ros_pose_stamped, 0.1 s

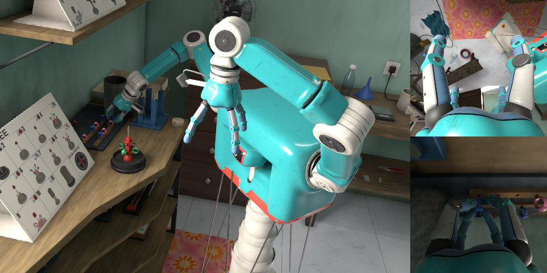R 348 -648 865, 38 -33 -87, 93 12 36, 17, tips 0 -13 123, 17 0 123, 0 17 123, -17 0 123. L 412 204 1260, 0 0 -100, 0 -100 0, 126, tips 0 73 123, 73 0 123, 0 -73 123, -73 0 123. Base. Camera 864 817 1679, -49 -72 -49, -85 51 10
right_pose: {position: {x: 0.3476, y: -0.6482, z: 0.8645}, orientation: {x: 0.662, y: 0.704, z: 0.011, w: 0.259}}
right_gripper: {position: 0.0167}
right_thumb: {thumb_x: 0.0000, thumb_y: -0.0134, thumb_z: 0.1235}
right_index: {index_x: 0.0170, index_y: 0.0000, index_z: 0.1232}
right_middle: {middle_x: 0.0000, middle_y: 0.0167, middle_z: 0.1234}
right_ring: {ring_x: -0.0166, ring_y: 0.0000, ring_z: 0.1234}
left_pose: {position: {x: 0.4125, y: 0.2038, z: 1.2603}, orientation: {x: 1.000, y: -0.001, z: -0.001, w: 0.001}}
left_gripper: {position: 0.1261}
left_thumb: {thumb_x: 0.0000, thumb_y: 0.0727, thumb_z: 0.1231}
left_index: {index_x: 0.0728, index_y: 0.0000, index_z: 0.1231}
left_middle: {middle_x: 0.0000, middle_y: -0.0728, middle_z: 0.1231}
left_ring: {ring_x: -0.0728, ring_y: 0.0000, ring_z: 0.1231}
base: {forward: 0.0000, left: 0.0000, turn_left: 0.000}

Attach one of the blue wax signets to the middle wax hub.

right_pose: {position: {x: 0.3476, y: -0.6481, z: 0.8647}, orientation: {x: 0.662, y: 0.704, z: 0.011, w: 0.259}}
right_gripper: {position: 0.0060}
right_thumb: {thumb_x: 0.0000, thumb_y: -0.0074, thumb_z: 0.1235}
right_index: {index_x: 0.0120, index_y: 0.0000, index_z: 0.1232}
right_middle: {middle_x: 0.0000, middle_y: 0.0107, middle_z: 0.1234}
right_ring: {ring_x: -0.0106, ring_y: 0.0000, ring_z: 0.1235}
left_pose: {position: {x: 0.4125, y: 0.2037, z: 1.2603}, orientation: {x: 1.000, y: -0.001, z: -0.001, w: 0.001}}
